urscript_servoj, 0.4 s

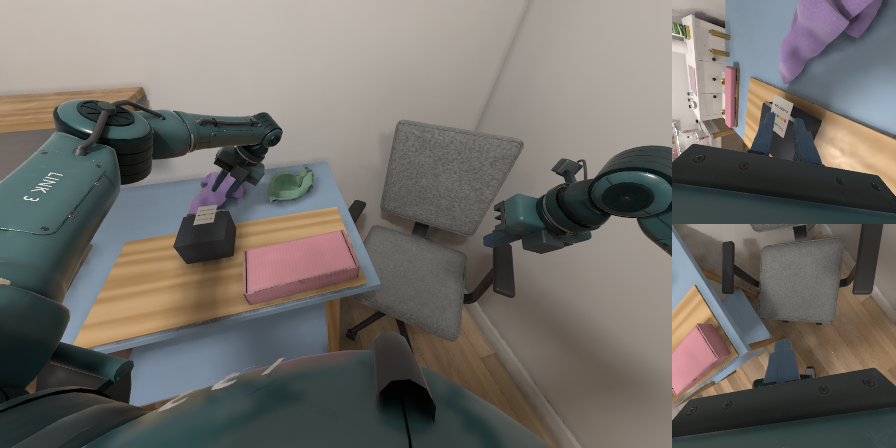R joints 52 55 -42 121 69 -91 52, 458 -216 179, 36 22 -91, 6 -98 -21, 0. L joints 96 28 -122 52 81 -102 45, 549 421 137, -29 64 -71, 30 -65 -70, 26. Torso joints 382. Base. Camera 111 15 513, 70 15 -70, 20 -98 0
servoj([0.9049, 0.9591, -0.7257, 2.1173, 1.2084, -1.5836, 0.9064]) # right
rq_move(255) # right
servoj([1.6763, 0.4960, -2.1264, 0.9085, 1.4149, -1.7873, 0.7818]) # left
rq_move(195) # left
set_torso([0.382])
set_base([0.000, 0.000, 0.0000])

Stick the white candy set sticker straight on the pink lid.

servoj([0.9064, 0.9579, -0.7269, 2.1180, 1.2070, -1.5861, 0.9084]) # right
rq_move(254) # right
servoj([1.6775, 0.4992, -2.1261, 0.9126, 1.4146, -1.7853, 0.7832]) # left
set_base([-0.001, 0.001, 0.0026])
